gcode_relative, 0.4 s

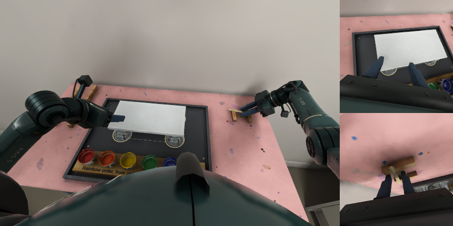R 601 -296 17, 11 60 -79, -98 19 1, 26. L 413 241 154, 58 -25 -77, -39 -92 0, 64. Base. Head 6 50. Camera 106 8 554, 64 7 -77, 11 -99 0

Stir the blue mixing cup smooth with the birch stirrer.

T1 G91 G1 X-0.1 Y0.5 Z-0.4 A0.0 B0.0 C0.0 S0.0
